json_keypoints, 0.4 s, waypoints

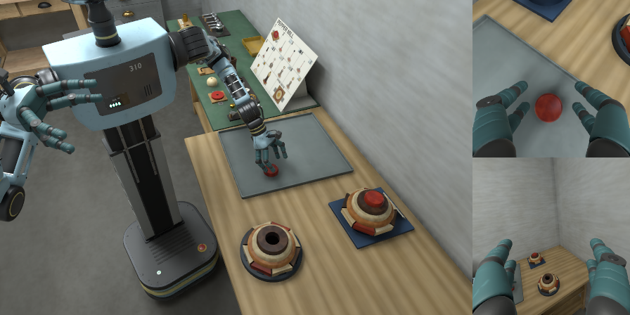R 397 -153 607, 65 76 -7, 75 -65 -11, 112, tips 19 -66 131, 19 66 131, -19 66 131, -19 -66 131. L 322 402 79, 53 19 -83, 35 -94 1, 69, tips 19 42 131, 19 -43 132, -19 -42 131, -19 42 131. Base. Camera 957 -161 984, -59 36 -72, 54 84 -2
{"right": {"points": [319.1, -243.5, 615.7, 347.7, -109.7, 614.5, 446.4, -195.7, 600.0], "thumb": [18.6, -65.8, 131.2], "index": [18.6, 65.7, 131.2], "middle": [-18.6, 65.7, 131.2], "ring": [-18.6, -65.7, 131.2]}, "left": {"points": [259.1, 380.0, 178.1, 337.9, 360.8, 79.1, 307.0, 444.2, 78.3], "thumb": [18.8, 42.5, 131.3], "index": [18.6, -42.7, 131.6], "middle": [-18.6, -42.4, 131.1], "ring": [-18.6, 42.5, 131.3]}, "base": [0.0, 0.0, 0.000]}

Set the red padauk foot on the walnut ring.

{"right": {"points": [319.6, -243.4, 615.5, 348.3, -109.6, 614.2, 446.9, -195.7, 599.9]}, "left": {"points": [253.5, 380.3, 133.4, 333.6, 362.1, 35.2, 302.8, 445.9, 35.1], "thumb": [18.8, 42.7, 131.3], "index": [18.6, -43.1, 131.6], "middle": [-18.6, -42.8, 131.1], "ring": [-18.6, 43.0, 131.2]}, "base": [0.2, -0.1, 0.000]}
